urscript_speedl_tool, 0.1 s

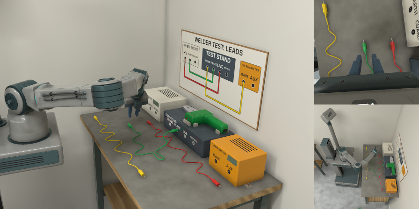R -107 598 1400, -15 92 35, 92 -1 40, 25. Base. Camera 1482, 0 36 93, 100 -1 0

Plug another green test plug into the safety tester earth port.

speedl(in_tool([-0.001, -0.004, 0.033, 0.03, -0.03, -0.04]), a=5)
rq_move(196)
set_base([0.000, 0.000, 0.00])
